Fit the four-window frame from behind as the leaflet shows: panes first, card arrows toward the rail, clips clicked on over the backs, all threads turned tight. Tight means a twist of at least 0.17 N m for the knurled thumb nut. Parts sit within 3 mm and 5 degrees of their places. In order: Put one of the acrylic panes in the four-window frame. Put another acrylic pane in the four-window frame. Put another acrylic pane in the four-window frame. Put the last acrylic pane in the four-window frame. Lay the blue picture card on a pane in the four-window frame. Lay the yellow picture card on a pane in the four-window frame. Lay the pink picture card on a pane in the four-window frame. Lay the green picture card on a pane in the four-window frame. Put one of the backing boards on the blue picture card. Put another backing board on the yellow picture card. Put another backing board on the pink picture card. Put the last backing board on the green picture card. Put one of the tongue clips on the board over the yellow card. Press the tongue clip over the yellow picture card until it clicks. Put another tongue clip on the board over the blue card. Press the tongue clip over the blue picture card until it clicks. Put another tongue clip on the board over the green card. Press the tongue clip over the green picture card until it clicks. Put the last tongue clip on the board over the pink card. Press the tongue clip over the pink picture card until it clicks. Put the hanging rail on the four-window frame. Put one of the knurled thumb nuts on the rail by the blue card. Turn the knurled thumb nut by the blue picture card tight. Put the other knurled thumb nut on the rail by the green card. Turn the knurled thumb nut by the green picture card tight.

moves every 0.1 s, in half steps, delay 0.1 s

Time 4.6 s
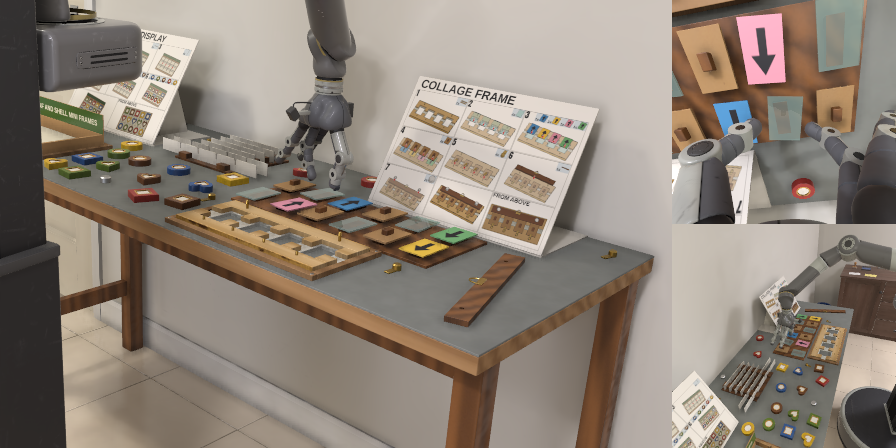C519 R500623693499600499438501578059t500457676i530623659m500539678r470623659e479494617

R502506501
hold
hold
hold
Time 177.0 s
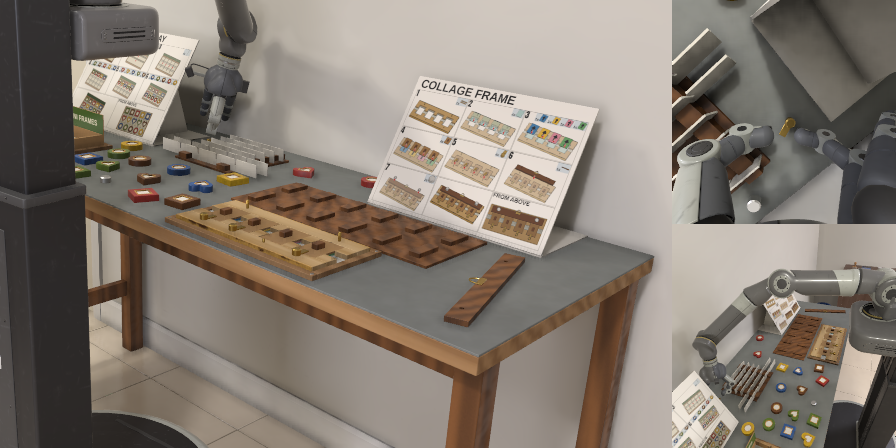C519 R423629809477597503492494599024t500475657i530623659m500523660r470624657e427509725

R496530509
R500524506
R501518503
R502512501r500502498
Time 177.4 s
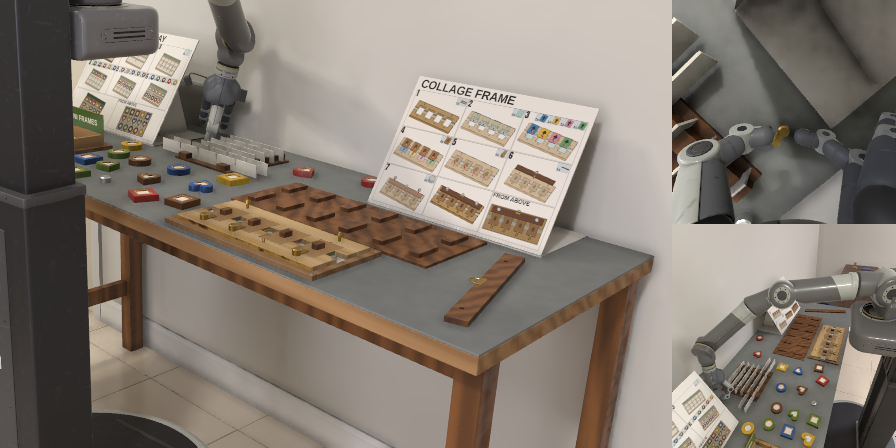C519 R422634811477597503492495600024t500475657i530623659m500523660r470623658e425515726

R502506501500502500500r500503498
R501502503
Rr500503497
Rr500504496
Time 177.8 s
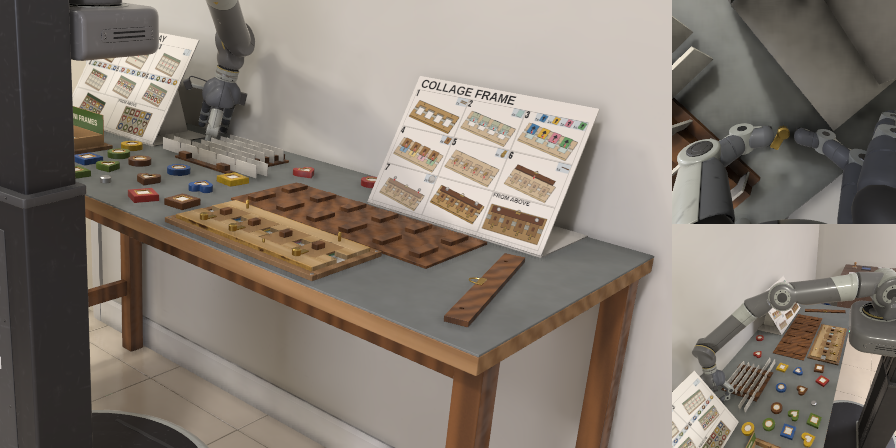C519 R422636811477597504492494599024t500476657i530623659m500523660r470622659e425517726

Rt500499501
Rt500504501i500502498m500495500r500503497
Rr500502498
Rm500495500
R502502501t500503500m500495500
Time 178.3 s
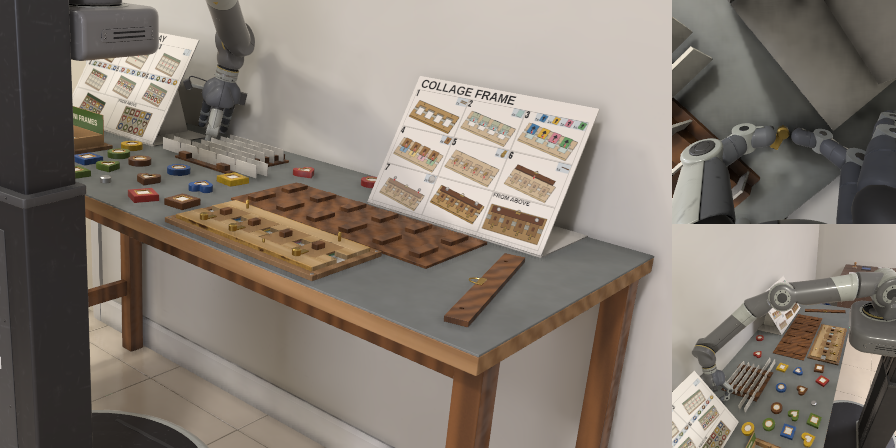C519 R422636811477597504492494599018t500478658i530622659m500519660r470622658e425517726

Rt500503500m500495500
Rt500503500m500495500
Rt500500499i500502498m500498499r500501500
Rt500500499i500498501m500497498r500497503
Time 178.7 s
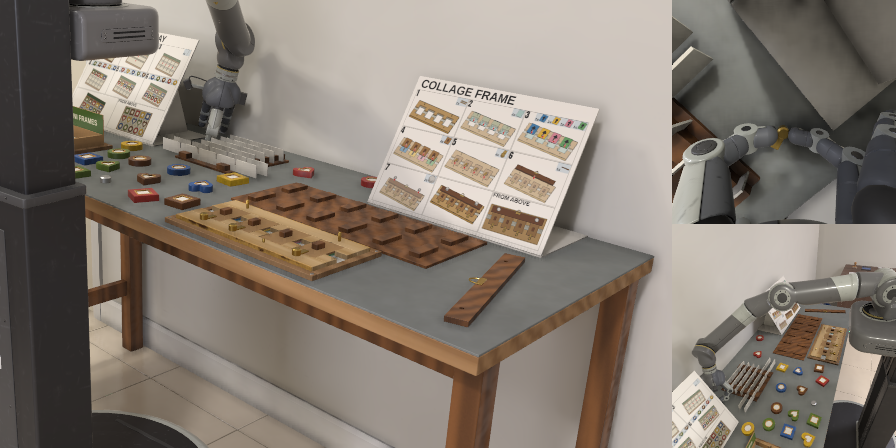C519 R422636811477597504492494599013t500480658i530622659m500516661r470622658e425517726

R503496499i500496503m500497497r500493506
R502476494t500503499i500496503m500496498r500492506
R504454486t500503499i500499501m500497499r500492506
R513446464500504500500r500494504
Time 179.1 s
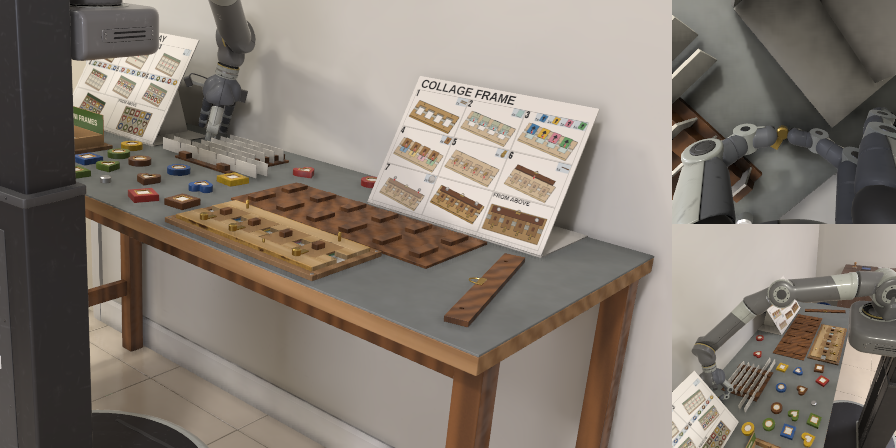C519 R423631810477597504492494600012t500480657i530613667m500515660r470614665e427510725

R520446441500506500500i500503497r500495503
R527452425499512502500r500498501
R535464411499520502500
R537476401499532502500
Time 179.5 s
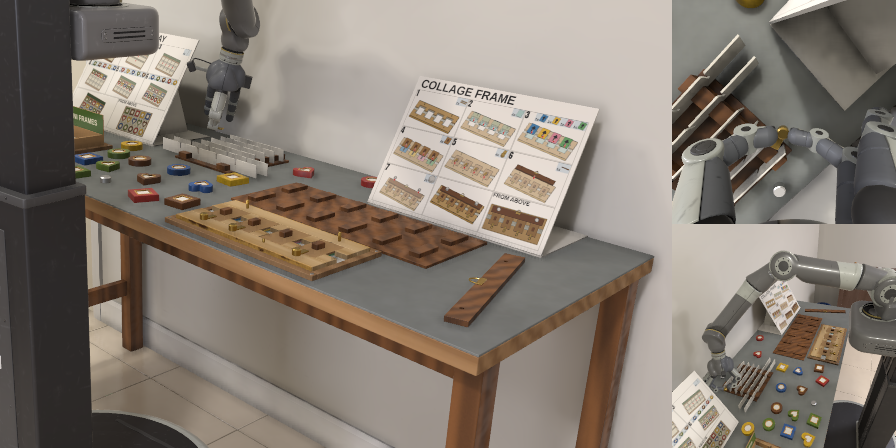C519 R428622797478597506500493600012t500480658i530612668m500515660r470610668e434492720

R532486396497552501500
R528494395497570501500
R525500387497584501500
R527502377497594501500
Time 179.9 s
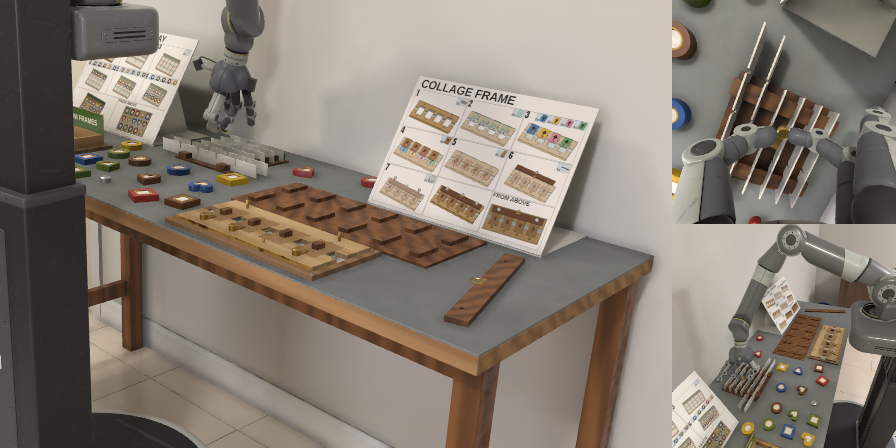C519 R435619774482597516543493590012t500480657i530610669m500515660r470610668e440472710

R530500376498598499500
R530500376498598499500i500505496m500496499r500498501
R528502375498598499500r500497502
R527502377500598500500i500504497r500497502
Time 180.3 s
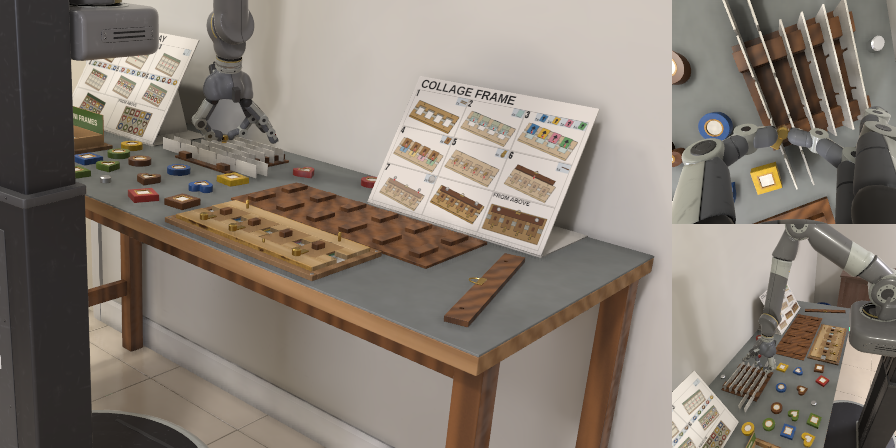C519 R442619743500597523596494526012t500480658i530610669m500515660r470609669e442457699

R529502378500598500500r500497502
R529502378497598501500
R530502380497598501500
R529502382498600499500
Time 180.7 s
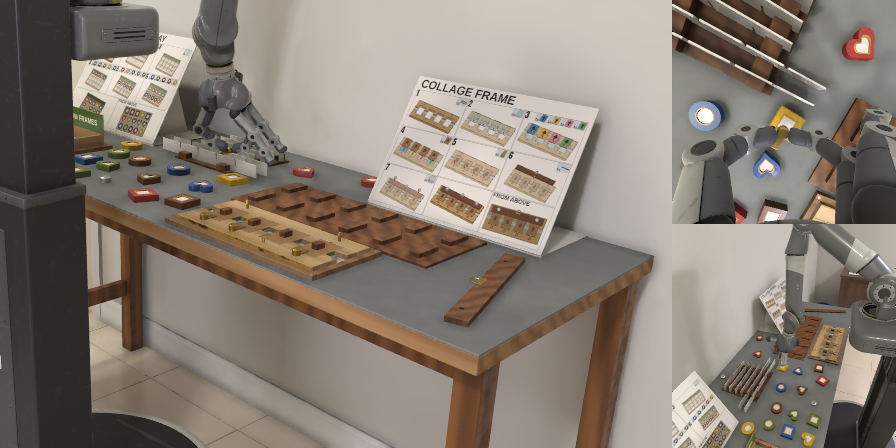C519 R449619716515597517588494452012t500480658i530610669m500515660r470606670e451455689

R529502382498600499500
R532500381500598500500
R532500381500598500500
R532502381498598499500
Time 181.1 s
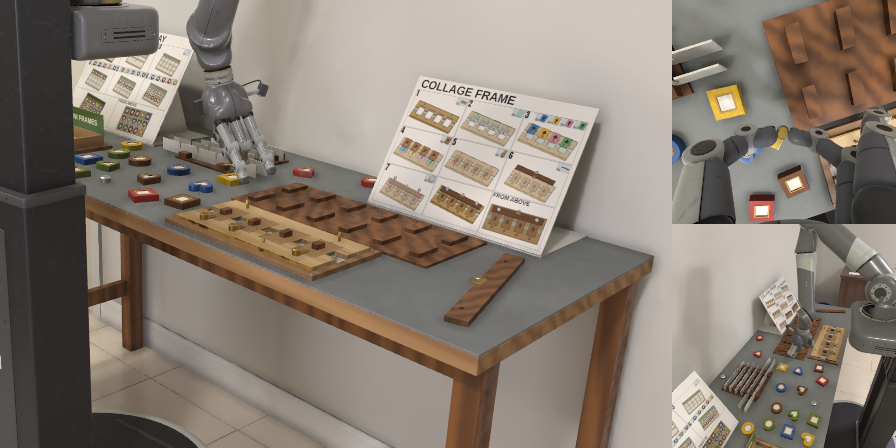C519 R455619692522597504539495408012t500480658i530611669m500515660r470606670e459456680

R532502381498598499500e542504431
R532502381498598499500e537502420
R533502379498600499500e529496421
R534500382498598499500e520492420
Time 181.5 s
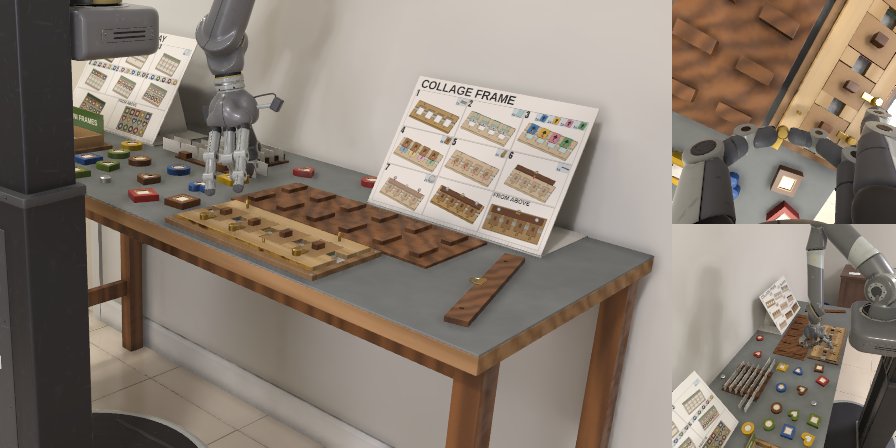C519 R462620661517597485455494411012t500480658i530611669m500515660r470606670e470457659

R536500381498598499500e514488419
R535500380500598500500e507488427
R532500392500588500500e502490442
R526500405497578501500e501494457
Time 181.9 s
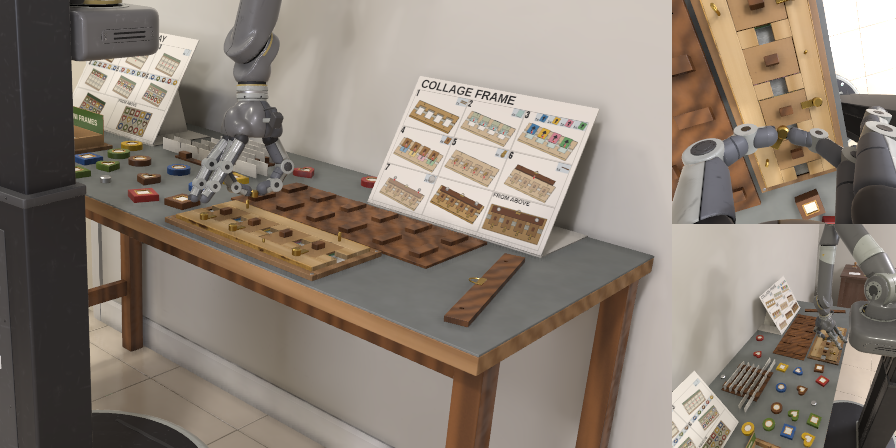C519 R469620635503597478407494464012t500480658i530611669m500515660r470606670e472454642

R524502410497572501500e503500460
R525508413498568499500e508508438
R525516415500566500500
R517528438500548500500
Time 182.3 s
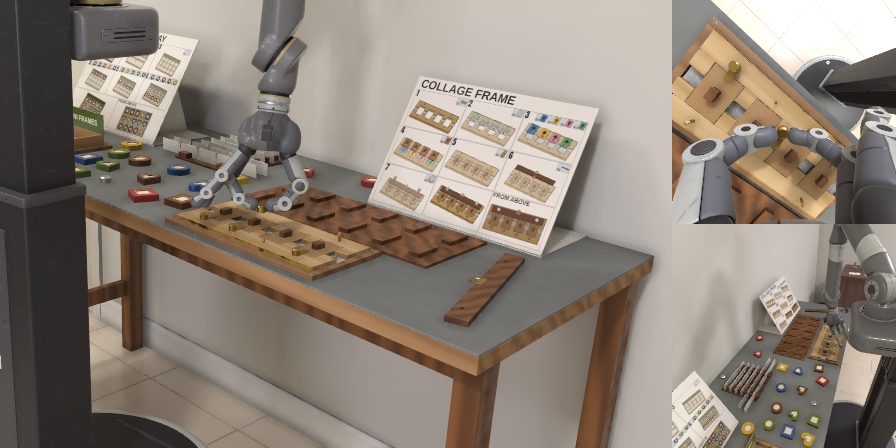C519 R474622616490597479402494518012t500480658i530611669m500515660r470606670e473456626

R508540471500524500500
R502534496
R499516502
R500504500
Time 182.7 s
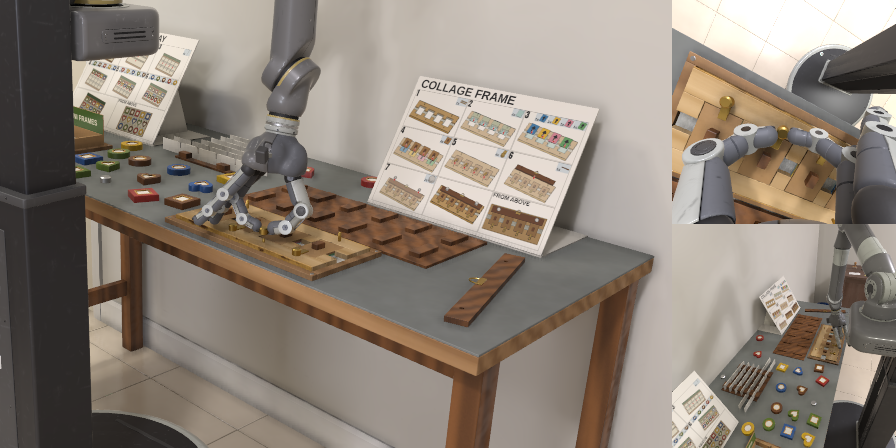C519 R475628612488597480404494528012t500480658i530611669m500515660r470606670e477462624

Ri500504497m500497498r500501499
Ri500505496r500502499
Rr500503498
Ri500505496m500497499
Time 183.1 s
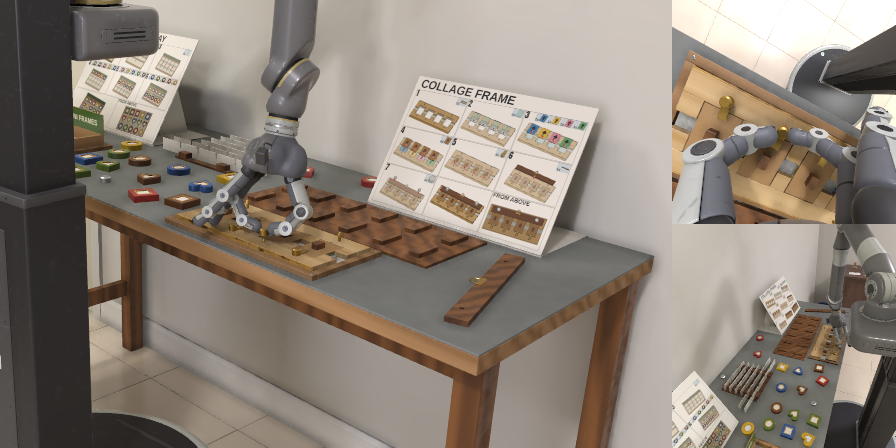C519 R475628612488597480404494528012t500480658i530611668m500515660r470608669e477463624

R500504500500506496500
R500506500499512491500
R498506504499508493500
R499506502
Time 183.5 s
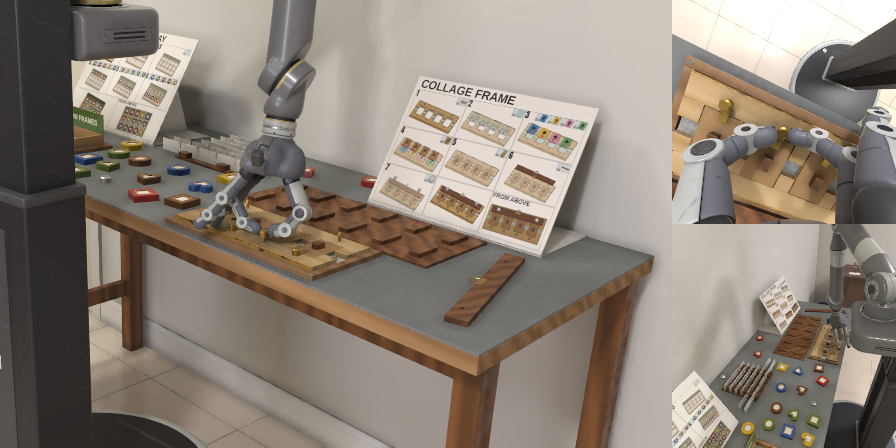C519 R475630612491598480406498533012t500480658i530611668m500515660r470609668e478464635

R501508498
R501508498500502500500
R502506501m500496498
R504506500i500504497r500496503
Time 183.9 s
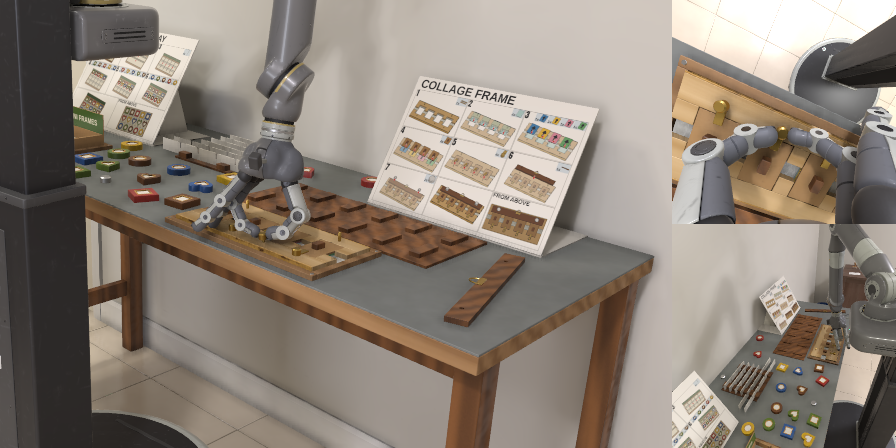C519 R474631612490598481406497534012t500480657i530611668m500515660r470612666e478465632

Rt500502500
Ri500503498r500495504
Rr500494504
hold
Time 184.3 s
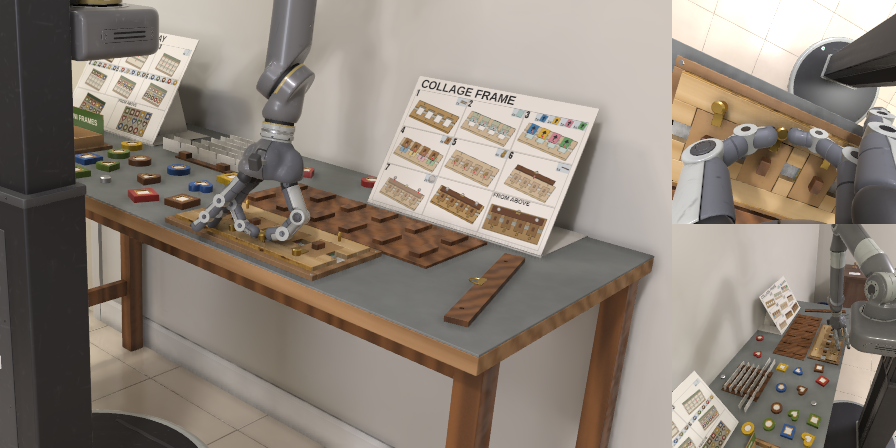C519 R474631612489598482406496534012t500480657i530613667m500514660r470613666e478465630

hold
R508492501r500493504
R507476503
R520470515500498496500m500497499
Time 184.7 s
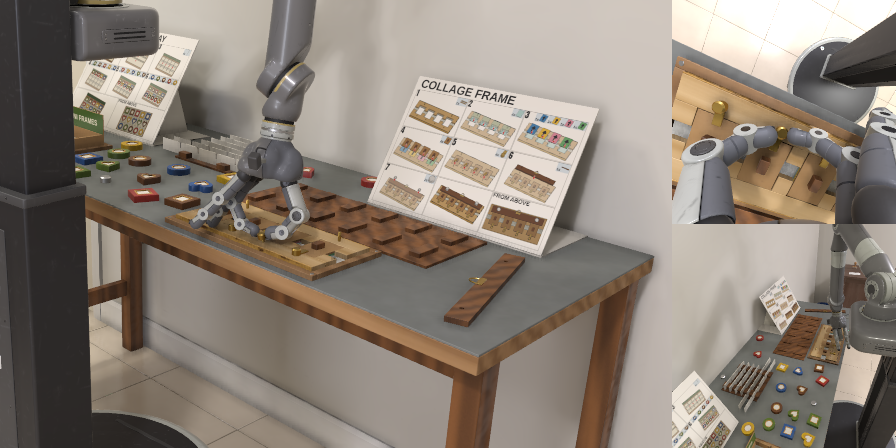C519 R474630612489598482406496534012t500480658i530614666m500514660r470609668e478464629

R532476533508498497500m500498499r500500501
R540486538512500496500t500502499i500501499r500502499
R541494541514502497500i500502499r500503498
R543498548516500498500
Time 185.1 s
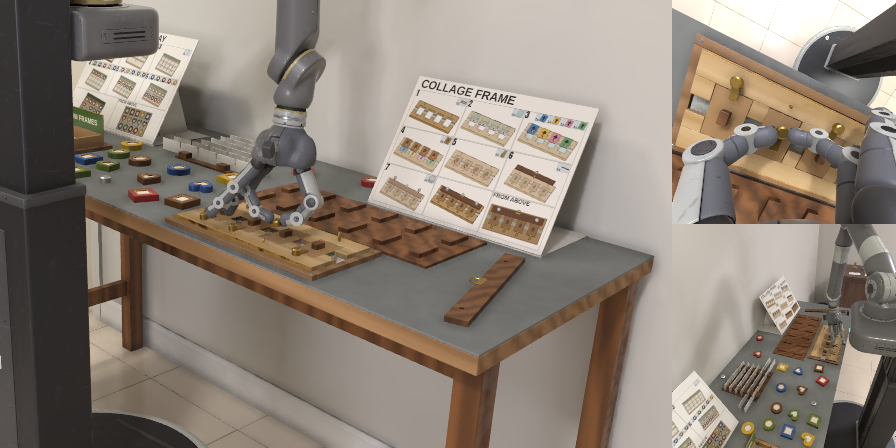C519 R482625620492599489406496533012t500480658i530614666m500515660r470608669e474460619

R541500547516500498500
R541506543516500498500
R539512542514502497500i500499501r500501500
R526520530510502498500
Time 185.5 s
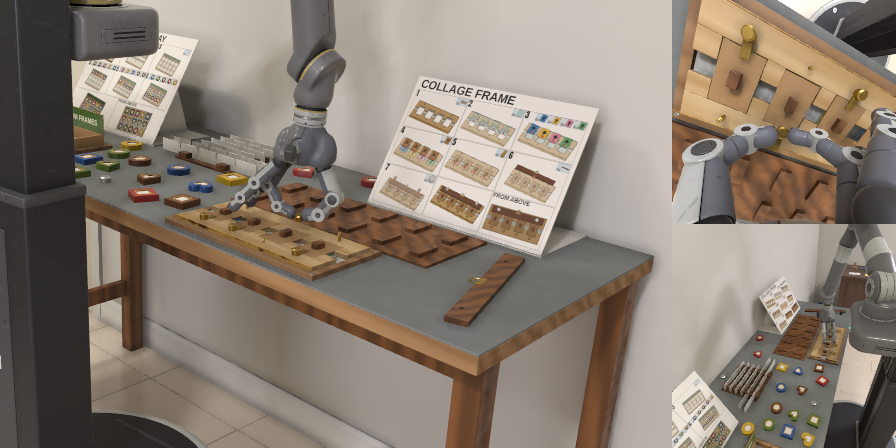C519 R492627631493600500406494533012t500480658i530616665m500515660r470610668e474464609

R510530513505500498500
R501526503i500501499
R500514500
hold
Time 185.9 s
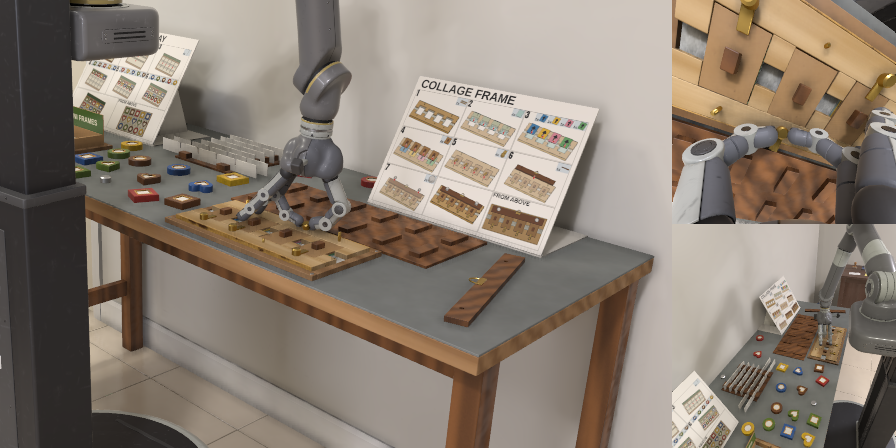C519 R493631632494600502406494533012t500480658i530614666m500515660r470610668e476468609

R499502497
hold
hold
hold
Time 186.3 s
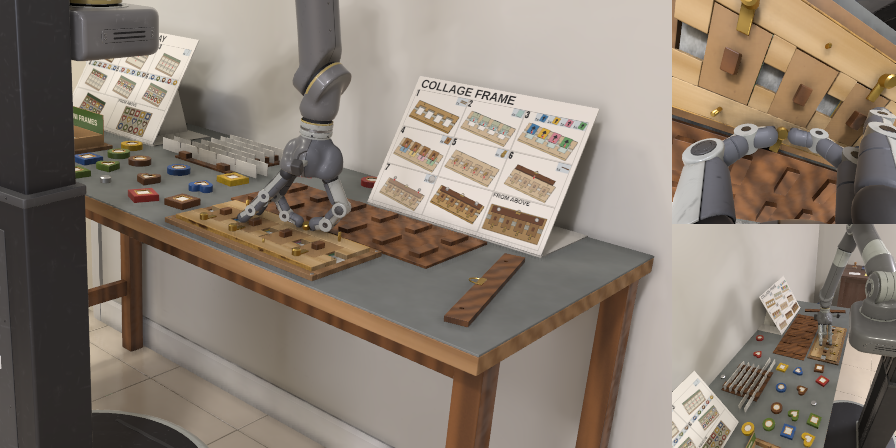C519 R493631632494600502406494533012t500480657i530613666m500515660r470610668e477468610

Rt500501500i500502499m500499500
Rt500499500i500501500m500501500
Rt500498500m500502500
Rt500497500m500503500
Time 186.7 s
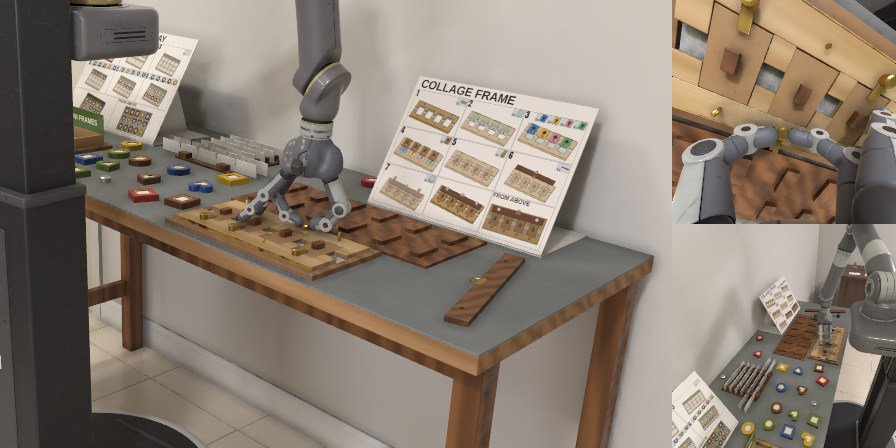C519 R493632632494600502406494533014t500479658i530614666m500516660r470610668e477468610

Rt500496500m500504500
Rt500496500i500503498m500505500r500505496
Rt500498500i500507494m500504500r500510493
Ri500507494r500511492
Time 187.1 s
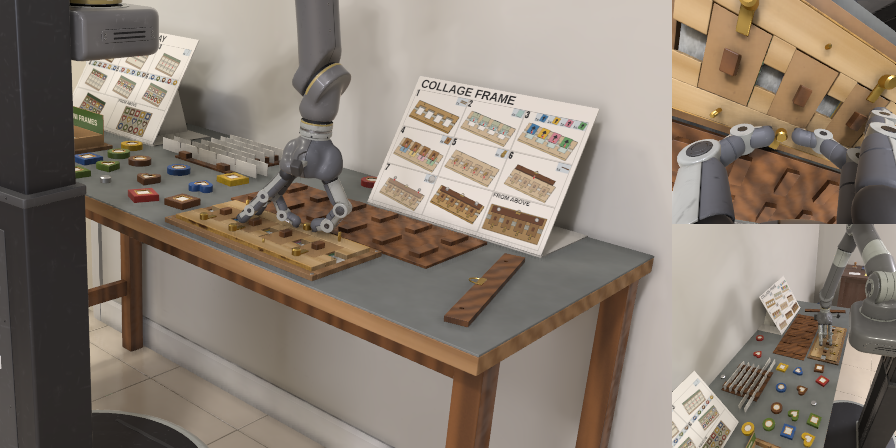C519 R493632632494600502406494533023t500475657i530616665m500521660r470615665e477468610

Ri500508493r500508493
Ri500506495r500504496
Rr500503497
hold
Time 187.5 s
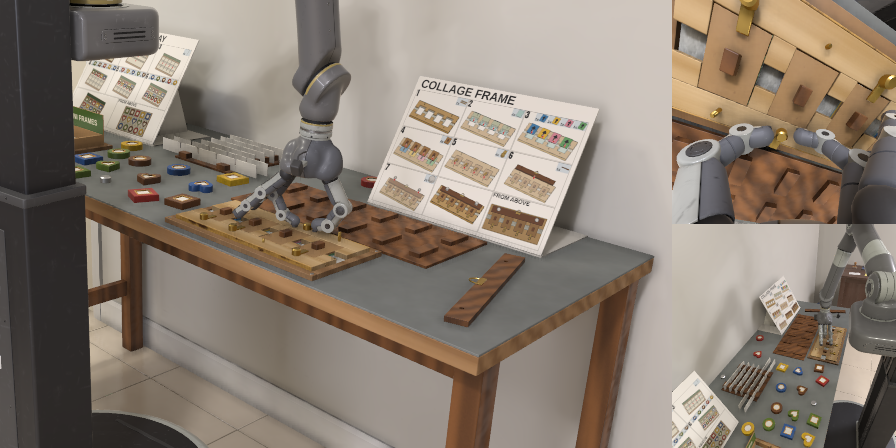C519 R493632632494600502406494533024t500475657i530625657m500522660r470623658e477468610

hold
R500478500r500501499
R500458500500494500500
R500448500500468500500
R501450503500438500500
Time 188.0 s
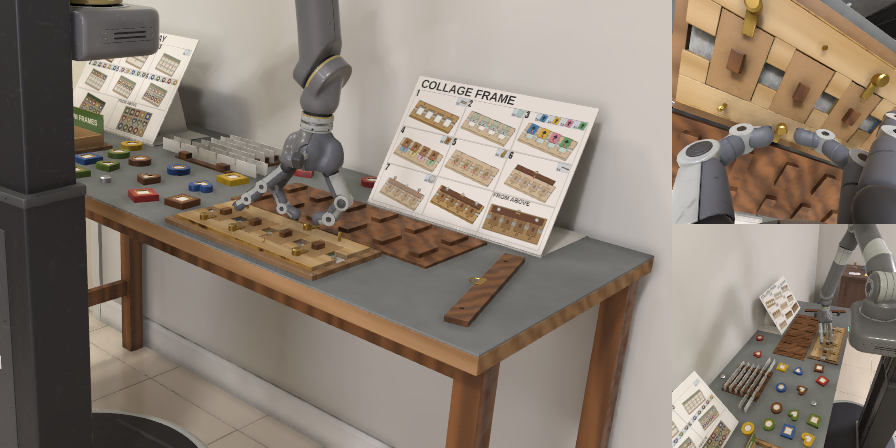C519 R493626632494600502404494528024t500475657i530625657m500522660r470624657e473463606

R502470501500416500500e481496453
R502492501499404502500
R502500501501400503500
R501500503502400501500
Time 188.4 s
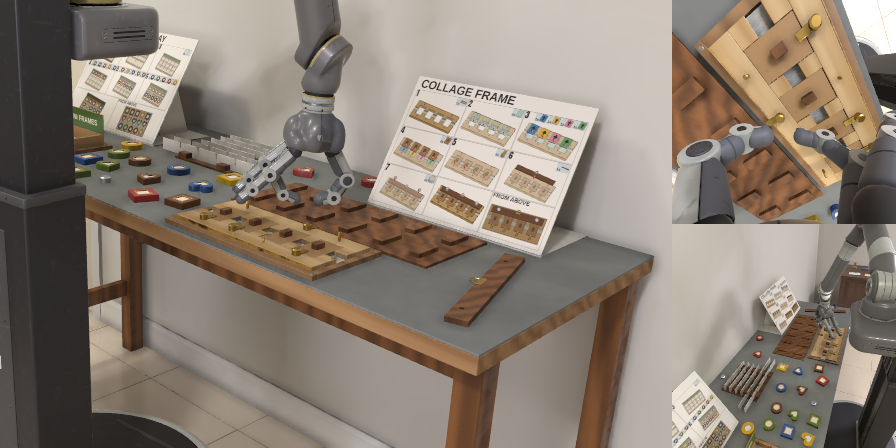C519 R493620632494600497407494463024t500475657i530625657m500522660r470624657e470464597

R501500503501400498500e495516474
R502502501501400498500
R502500501500400500500e496516474
R499500502500400500500
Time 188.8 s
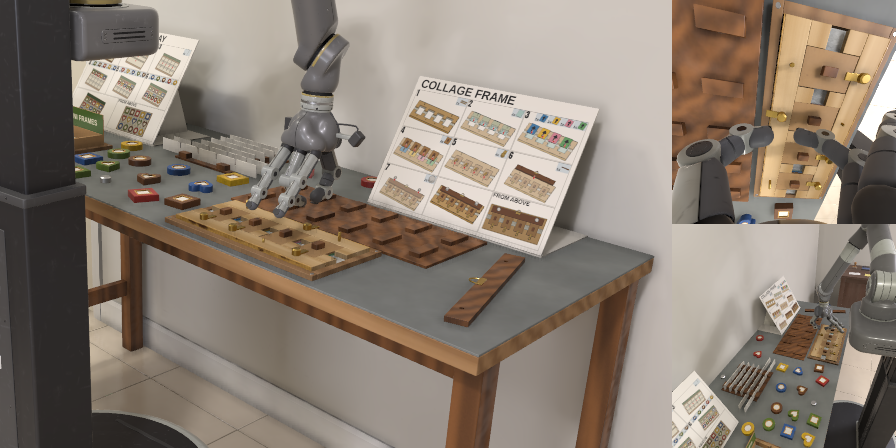C519 R494620632497600495451494413024t500475658i530625657m500522660r470624657e469466593

R500500500500400500500e493512475
R502500501500400500500
R500500500500404500500e491512475
R500504500500412500500
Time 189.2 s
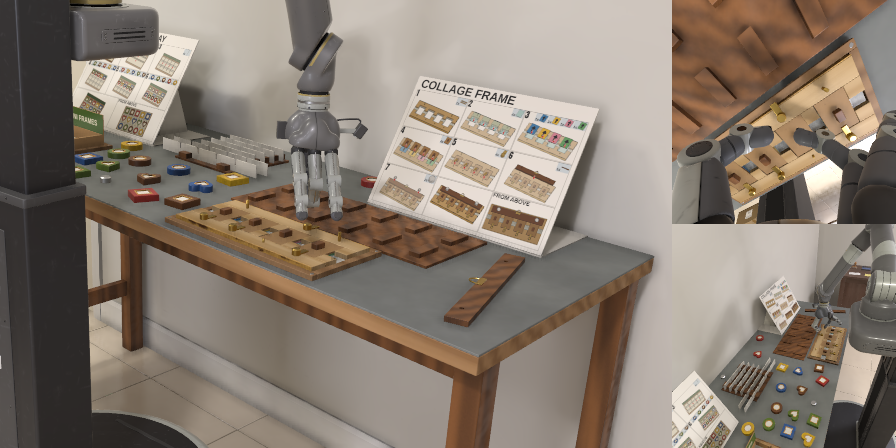C519 R494620633502600494535494407024t500475658i530625657m500522660r470624657e467470587

R500516500500438500500
R502524501500464500500e505526487
R500520500500484500500
hold
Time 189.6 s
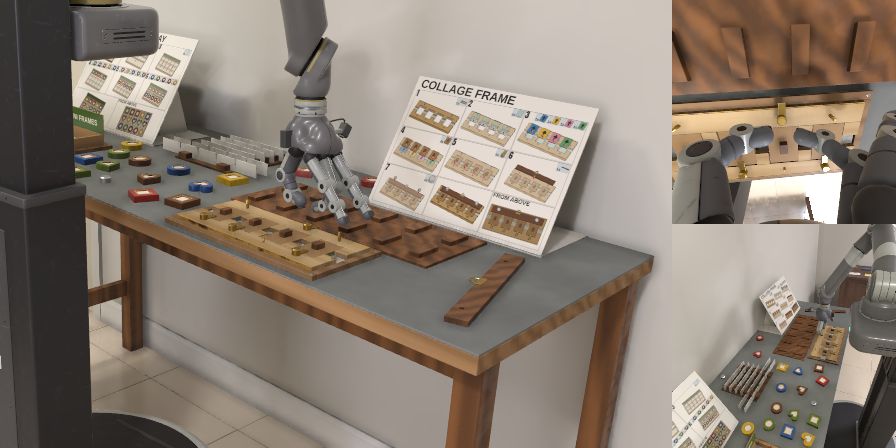C519 R494624633504600495571494429024t500475658i530624657m500522660r470624657e468475584

R500502500
hold
hold
hold
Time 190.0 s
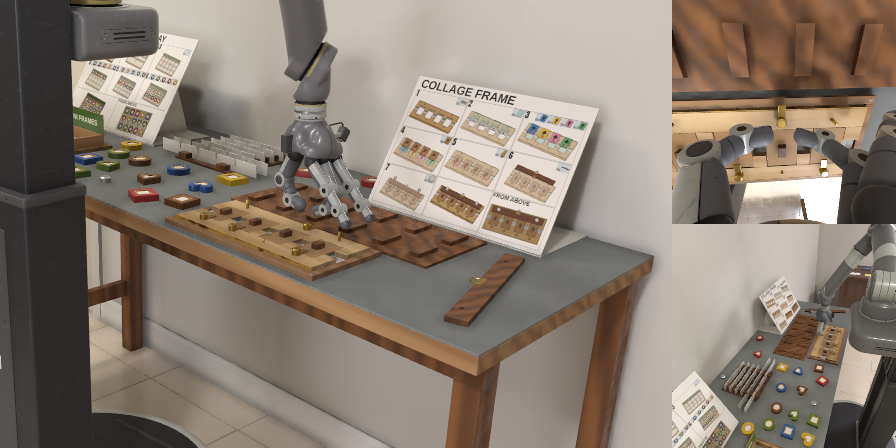C519 R494625633504600495571494429024t500475658i530624657m500522660r470624657e468475584

R497512501
R499528502
R500534500
R501530498
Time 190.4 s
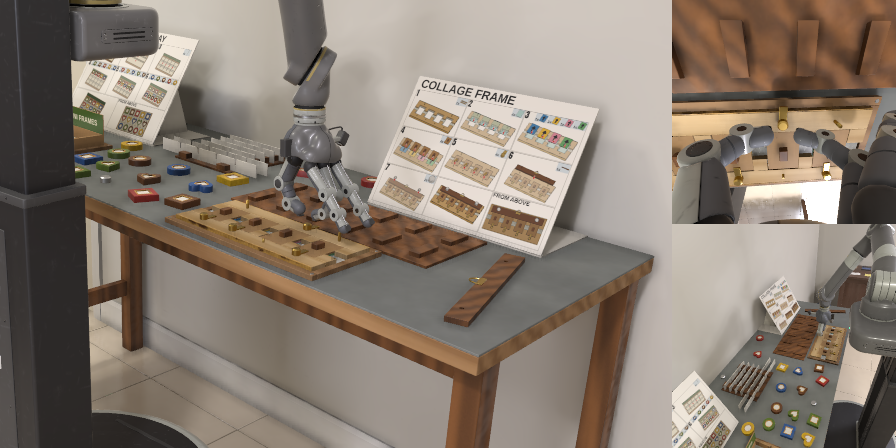C519 R494629633504600495570494429024t500475658i530624657m500522660r470625657e470479584

R500518500
R500508500e501512492
Re498508490
hold
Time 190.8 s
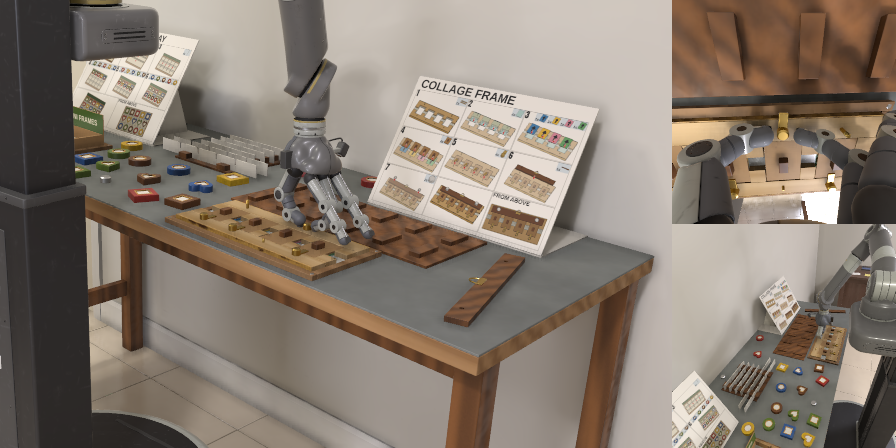C519 R494632633504600495570494429024t500475657i530624657m500522660r470625657e471482584

hold
Rt500500501
Rt500504500m500496500
Rt500505500m500495500
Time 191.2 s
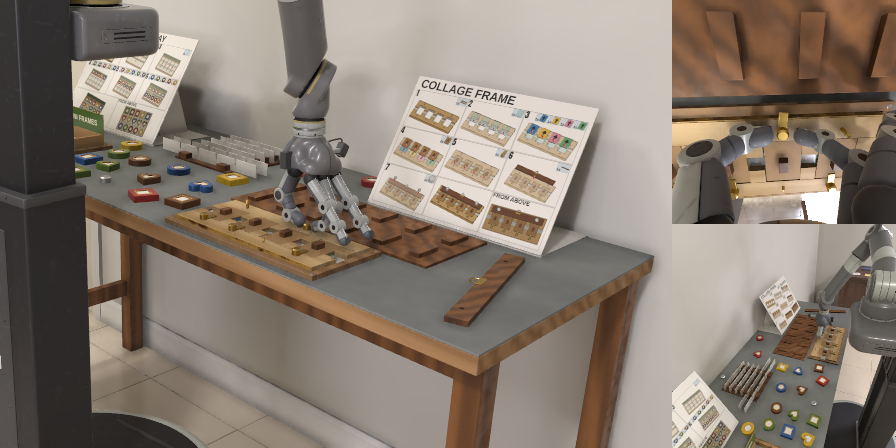C519 R494632633504600495570494429024t500475658i530624657m500522660r470625657e471482584

hold
Rt500504500m500495500
Rm500495500
Rt500499500m500499500
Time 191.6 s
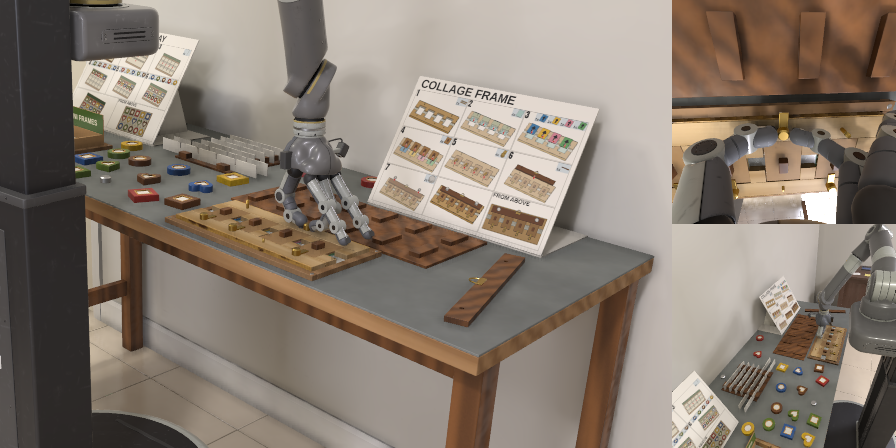C519 R494632633504600495570494429014t500480658i530624657m500517660r470625657e471482584

Rt500500499i500498502m500497498r500497503
Ri500495505r500494505
R500498500t500503499i500493506m500496498r500493506
R500482500i500493505r500492506
R496464498i500494505r500492506
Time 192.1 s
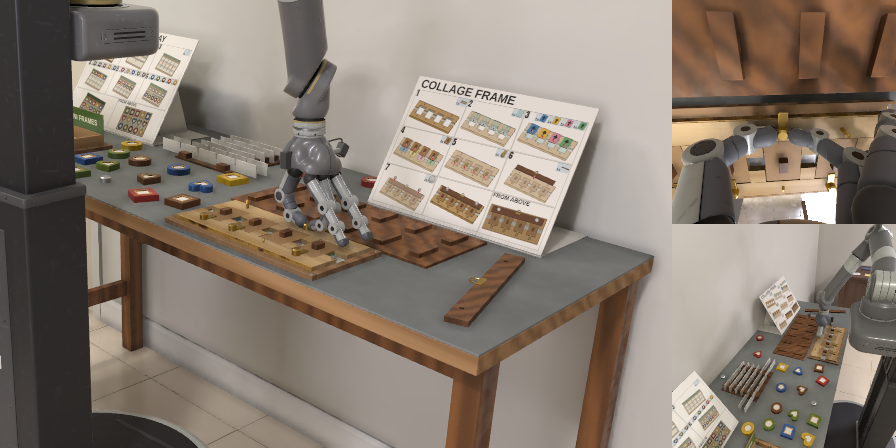C519 R494632633504600495570494429013t500480657i530620661m500516660r470620661e471482584

R484448482i500494504r500492506
R466444462500496500500i500494504r500492505
R445464438500494500500i500497502r500494504e454434485
R434490425502494501500i500496502r500496503e465442501
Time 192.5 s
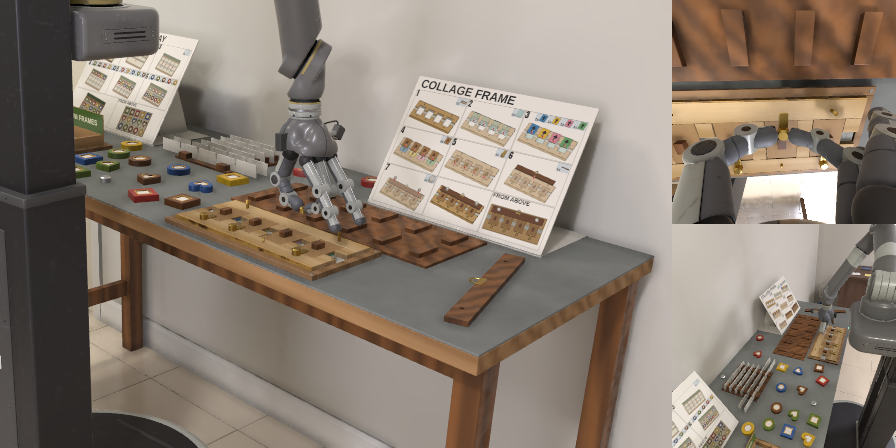C519 R491622629505600495571493430012t500480658i530611667m500516660r470610668e464471582

R437512428502494501500e481466505
R445528438500496500500i500496502r500498501e492496494
R468538463499498502500i500497502r500500499e508520492
R488538486e518532494
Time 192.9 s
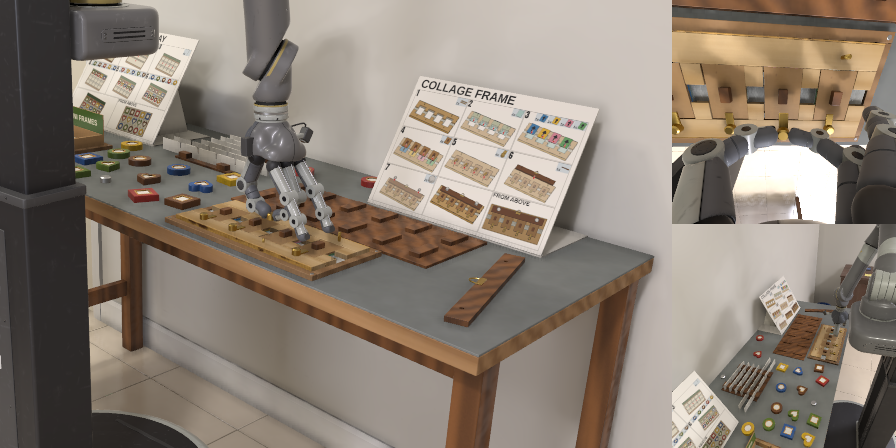C519 R476624612505600496574494433012t500480658i530607670m500516660r470605671e460465580

R499526497r500500499
R500510500
R500502500
hold
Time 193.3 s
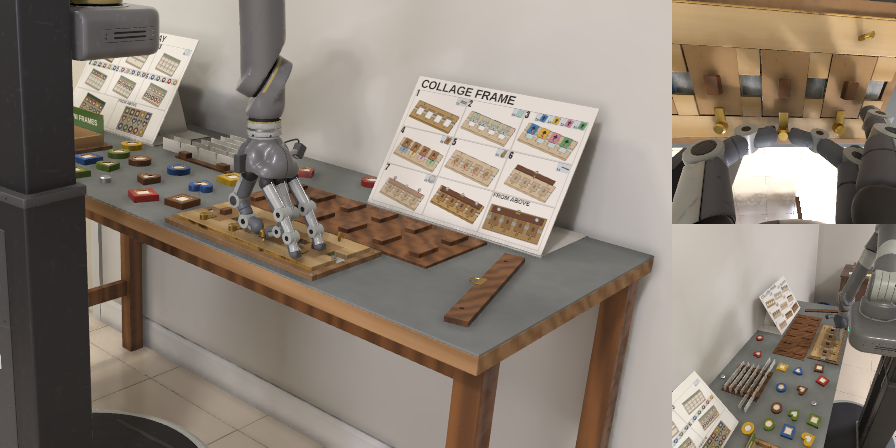C519 R475629612504600496574494433012t500480658i530605671m500516660r470605670e461468580

hold
R497504501500500504500
R497506501502502510500
R502506501
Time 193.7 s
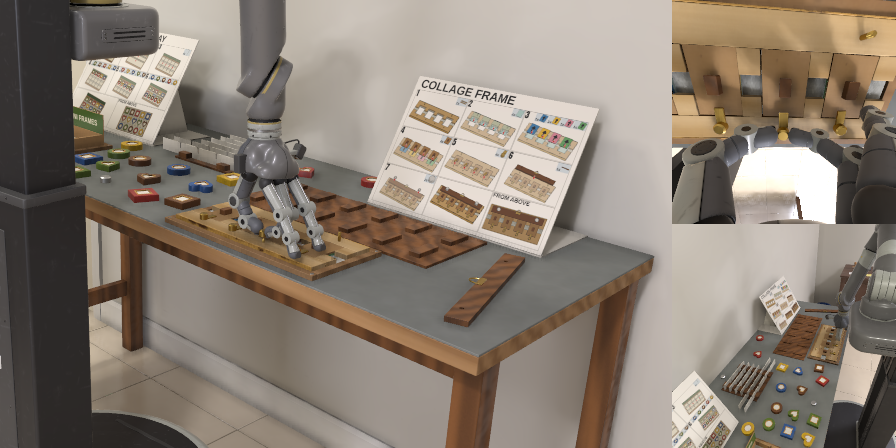C519 R475630612502600497574496433012t500480658i530605671m500516660r470605670e463468583

R502506501
R500506500
R500508500
hold
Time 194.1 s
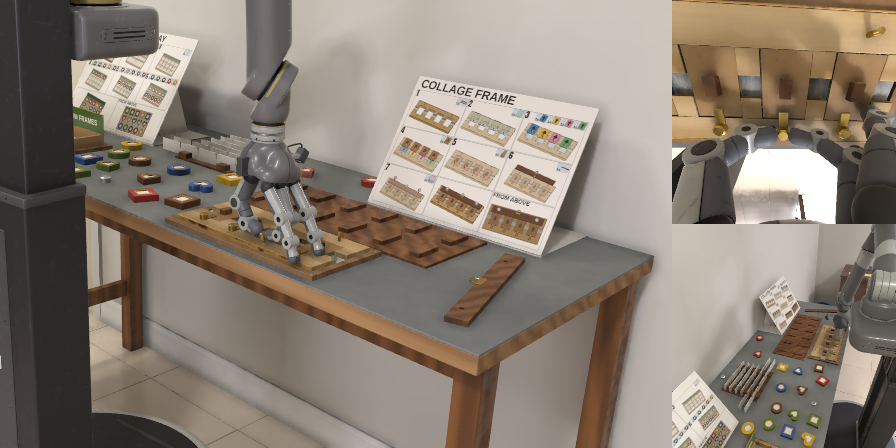C519 R475631612500600497574498433012t500480658i530606671m500516660r470605670e464468583

R500506500
hold
hold
Rt500502499m500498499r500500501
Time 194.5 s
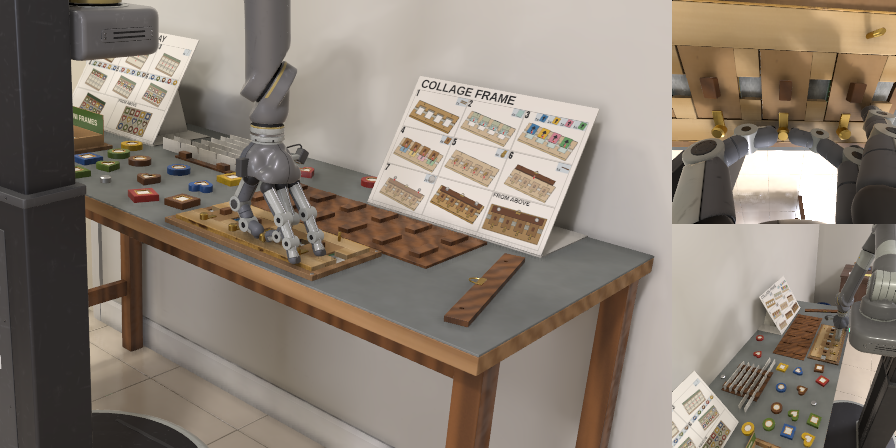C519 R476631612501600497574497433012t500480658i530606671m500516660r470605670e464469582

Rt500501500i500499500m500499500r500500501
Rt500499500i500501500m500501500r500499500
Rt500498500i500501500m500502500r500499500
Rt500496500i500500501m500503500
